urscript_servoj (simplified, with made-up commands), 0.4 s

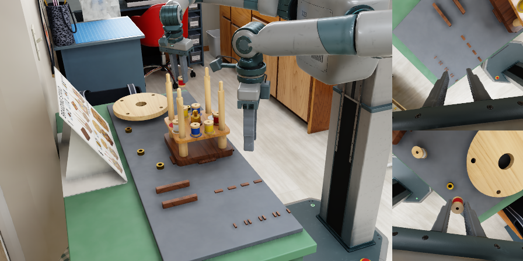R joints 98 52 -99 116 -84 93 24, 516 -300 139, -10 -10 -99, 63 -78 1, 29. L joints 126 59 -124 115 -75 81 18, 526 365 213, 0 0 -100, -51 -86 0, 45. Torso joints 735. Base. Camera 917 1204 749, -25 -84 -48, -95 31 -5
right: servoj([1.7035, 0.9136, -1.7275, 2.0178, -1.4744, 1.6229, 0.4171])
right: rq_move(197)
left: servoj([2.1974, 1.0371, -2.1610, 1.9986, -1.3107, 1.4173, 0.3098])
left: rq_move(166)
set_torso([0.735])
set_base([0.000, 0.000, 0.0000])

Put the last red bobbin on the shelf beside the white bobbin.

right: servoj([1.7305, 0.6539, -1.6820, 1.9576, -1.4073, 1.6343, 0.4254])
right: rq_move(209)
left: servoj([2.1979, 1.0386, -2.1608, 2.0001, -1.3107, 1.4169, 0.3100])
set_base([0.000, 0.000, 0.0002])
